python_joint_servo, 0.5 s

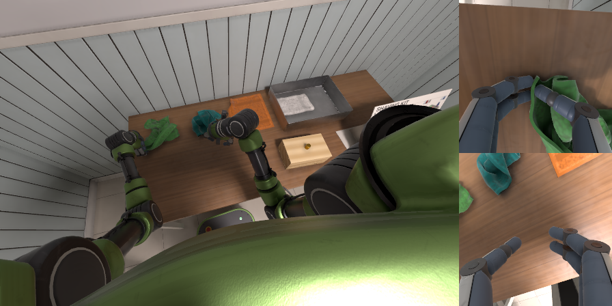R joints -15 -4 137 27 -92 135, 445 -84 213, 26 0 -97, -40 -91 -11, 39, tips 0 -29 145, 12 27 147, -12 28 147. L joints 11 15 81 12 -58 160, 621 305 16, 0 0 -100, 100 -10 0, 1, tips 0 7 139, 12 -11 143, -12 -11 143. Torso joints 701. Base. Camera 92 -18 835, 41 -13 -90, -31 -95 0
right.servo_j([-0.253, -0.074, 2.397, 0.470, -1.599, 2.353])
right.gripper.move(0.039)
right.move_thumb(0.000, -0.029, 0.145)
right.move_index(0.012, 0.027, 0.147)
right.move_middle(-0.012, 0.028, 0.147)
left.servo_j([0.190, 0.259, 1.421, 0.216, -1.009, 2.800])
left.gripper.move(0.001)
left.move_thumb(0.000, 0.007, 0.139)
left.move_index(0.012, -0.011, 0.143)
left.move_middle(-0.012, -0.011, 0.143)
torso.move(0.701)
base.move(0.000, 0.000, 0.000)

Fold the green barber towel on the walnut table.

right.move_thumb(0.000, -0.028, 0.145)
right.move_index(0.012, 0.028, 0.147)
right.move_middle(-0.012, 0.027, 0.147)
left.servo_j([0.191, 0.266, 1.413, 0.216, -1.008, 2.800])
left.gripper.move(0.000)
left.move_thumb(0.000, 0.004, 0.140)
left.move_index(0.012, -0.006, 0.144)
left.move_middle(-0.012, -0.005, 0.143)
